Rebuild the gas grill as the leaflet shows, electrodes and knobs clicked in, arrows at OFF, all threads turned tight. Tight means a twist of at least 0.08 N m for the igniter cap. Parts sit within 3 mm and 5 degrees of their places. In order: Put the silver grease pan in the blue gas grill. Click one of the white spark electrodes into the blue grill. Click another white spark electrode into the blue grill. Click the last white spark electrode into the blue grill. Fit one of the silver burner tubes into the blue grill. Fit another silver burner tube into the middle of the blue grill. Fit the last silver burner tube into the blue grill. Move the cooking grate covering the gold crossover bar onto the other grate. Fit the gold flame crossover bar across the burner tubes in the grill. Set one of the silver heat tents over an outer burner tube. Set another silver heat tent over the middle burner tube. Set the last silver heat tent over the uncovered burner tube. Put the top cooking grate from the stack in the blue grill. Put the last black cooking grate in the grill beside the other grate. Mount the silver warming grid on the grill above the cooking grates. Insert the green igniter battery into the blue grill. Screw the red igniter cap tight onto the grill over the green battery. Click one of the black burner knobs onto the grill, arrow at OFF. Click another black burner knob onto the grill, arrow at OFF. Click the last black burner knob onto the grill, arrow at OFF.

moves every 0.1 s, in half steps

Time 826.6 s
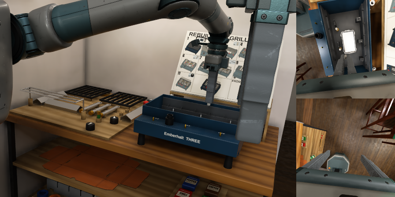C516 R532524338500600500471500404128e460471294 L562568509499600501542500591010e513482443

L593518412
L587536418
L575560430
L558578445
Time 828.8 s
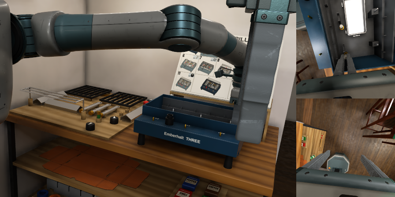C516 R532524338500600500471500404128e460471294 L580592493500600500542500591010e517502440

L499510501
L497510500
L497510500
L497510500
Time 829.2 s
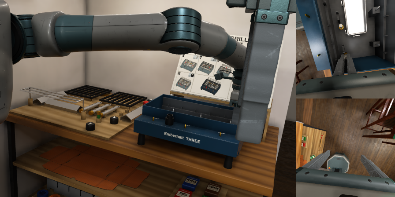C516 R532524338500600500471500404128e460471294 L581594493500600500542500591010e517503440

L497510500
L497508500
L499508499
L499506499
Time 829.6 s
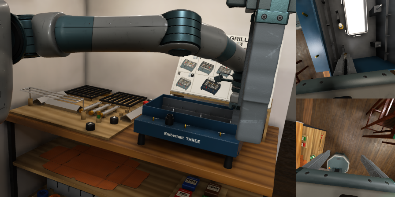C516 R532524338500600500471500404128e460471294 L581596493500600500542500591010e518504440

L497506500
L497508500
L497512500
L497514500
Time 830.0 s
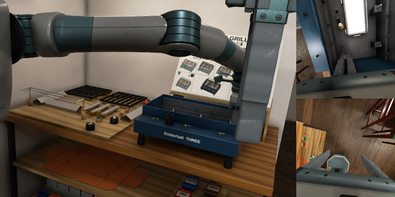C516 R531524338500600500471500404128e460471294 L581596493500600501542499591010e518505440

L497518500
L497520500
L497522500
L497524500
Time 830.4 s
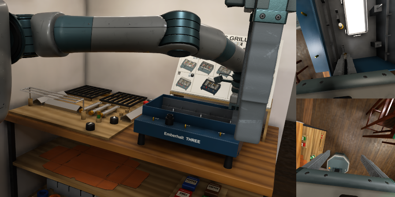C516 R531524338500600500471500404128e460471294 L581596493500600501542499591010e518505441

L499500501
L497500500
hold
hold
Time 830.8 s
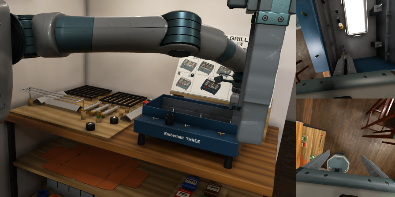C516 R532525338500600500471500404128e460471294 L581596493500600500542500591010e518505440

hold
hold
L497498500
hold
L496496499
L496494499
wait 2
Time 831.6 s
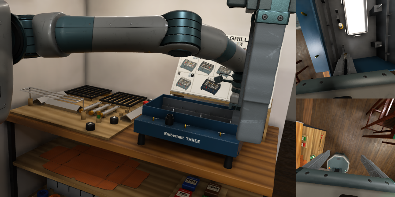C516 R532524338500600500471500404128e460471294 L581596493500600500542500591010e517505440

hold
L497494500500500500510
L497494500500500500507
hold
hold
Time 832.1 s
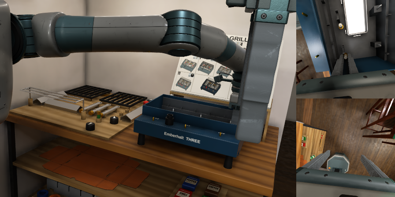C516 R532524338500600500471500404128e460471294 L580596493500600500542500591017e518504440

L499492499
L499480499
L499456499
L496432499500502500500
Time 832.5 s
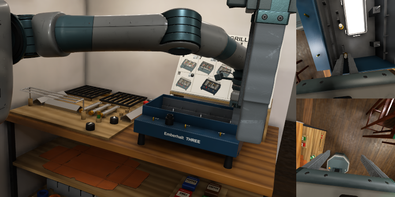C516 R532524338500600500471500404128e460471294 L581593493500600500542500591017e517503440

L486412506500510500500
L468398519500518500500
L442402536500526500500
L417424550500530500500e483428500
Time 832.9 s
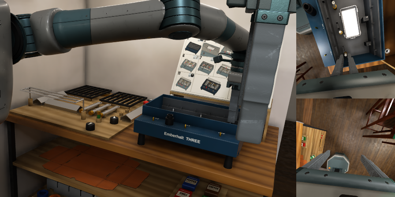C516 R532524338500600500471500404128e460471294 L576577496500600500550500587017e515492439

L398452563500534500500
L389476570500536500500
L383490573499536501500
L382498574500538503500
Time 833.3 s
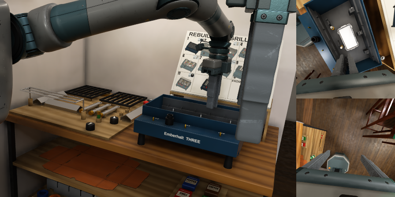C516 R532524338500600500471500404128e460471294 L559571507501600500567500574017e512481440

L382500574501540501500e492458537
L383498573501540501500e490456544
L382498571501540501515e488454552
L382498571501542501500
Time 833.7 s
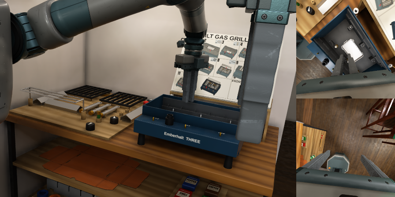C516 R532524338500600500471500404128e460471294 L539571520501600499583500556023e510472447

L383498573501542501500
L383498573501542501500
L383498573501542501500
L383498573501544501500e475458585
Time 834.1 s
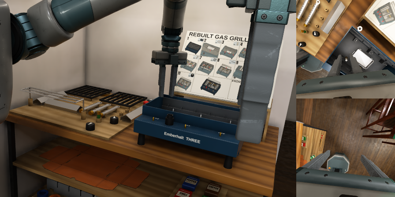C516 R532524338500600500471500404128e460471294 L519572533501600499594499534032e507464460

L382498571501544501500e469456593
L382498571501542501500e464458596
L382498571501542501500
L382498571501540501500
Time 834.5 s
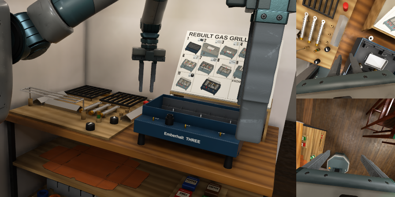C516 R532524338500600500471500404128e460471294 L499572546501600499600499508032e500455478

L384500571501540501500
L383502570501538501500
L386510570501538501500
L387524568500536500500e437490612
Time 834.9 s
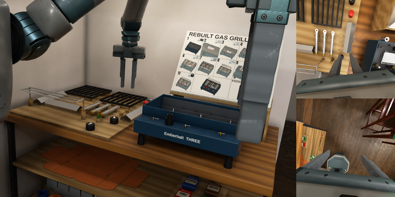C516 R532524338500600500471500404128e460471294 L479572559501600500599499484032e490450496

L397546561500534500500e438504613
L413572551501532501500e443520612
L438584537501528501500e457532598
L463584520501522501500e469536579
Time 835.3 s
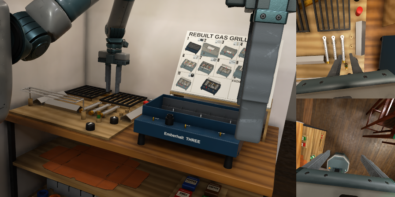C516 R532524338500600500471500404128e460471294 L464583569501600499594499465032e479452516

L483570509501516501500
L492552500
L496532499
hold
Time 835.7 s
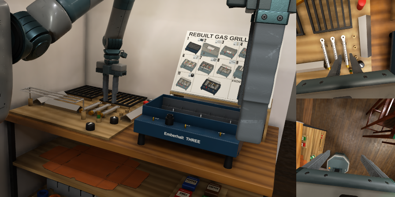C516 R532524338500600500471500404128e460471294 L462594570500600499591500459032e477457525

hold
hold
hold
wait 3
L499514499
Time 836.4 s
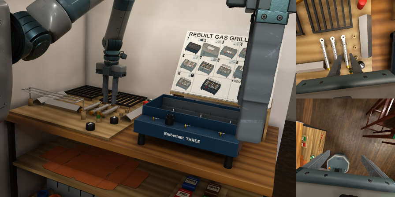C516 R532524338500600500471500404128e460471294 L462595570500600500591500459032e477457525

L500530500
L500546500
L499550501501500499500
L497542500
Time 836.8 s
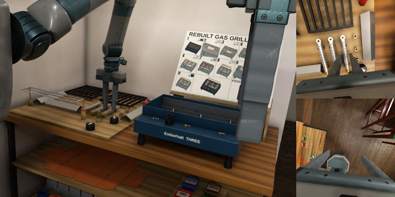C516 R532524338500600500471500404128e460471294 L462603571500600500591500459032e476461530

L497532500
L499516499
hold
hold
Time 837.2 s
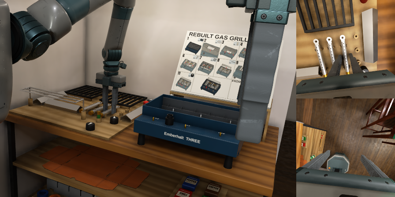C516 R532524338500600500471500404128e460471294 L463606571500600500591500459032e474463533

L499498499500500500468
hold
hold
L499498499
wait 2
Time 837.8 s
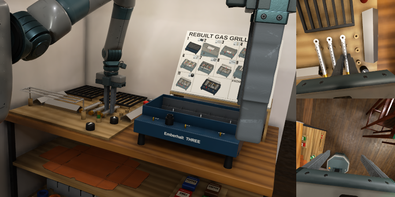C516 R532524338500600500471500404128e460471294 L462606571500600500591500459017e474464533

L499482499
L499464499
L501434496
L506410491499500499500
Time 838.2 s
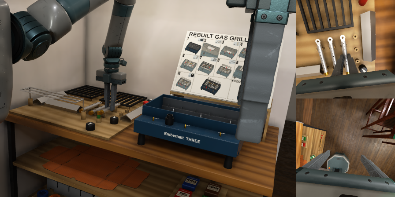C516 R532524338500600500471500404128e460471294 L463601571500600500591500459017e475460529

L520390483499500496500
L537386474
L559394463497500494500
L578410450
